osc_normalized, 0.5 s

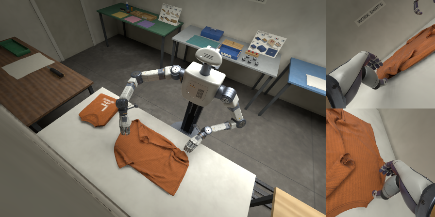R 618 -325 153, 7 -6 -100, 65 76 0, 64, tips 15 7 124, 21 86 126, 4 86 125, -13 87 121, -28 89 109. L 446 143 64, 67 -17 -72, -69 22 -69, 42, tips 15 -19 124, 21 -76 125, 4 -75 125, -12 -76 122, -27 -78 109. Base. Camera 1016 186 1183, -56 -29 -77, -54 84 7

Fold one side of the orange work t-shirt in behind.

[0.000, 0.000, 0.000, 0.000, 0.000, 0.000, -0.34, 0.000, 0.000, 0.000, 0.000, 0.000, 0.000, 0.000, 0.000, 0.000, 0.000, 0.000, 0.000, 0.000, 0.000, 0.000, -0.040, -0.035, -0.109, -0.058, -0.071, 0.064, 0.13, 0.000, 0.000, 0.000, 0.000, 0.000, 0.000, 0.000, 0.000, 0.000, 0.000, 0.000, 0.000, 0.000, 0.000, 0.000, 0.000, 0.000, 0.000]
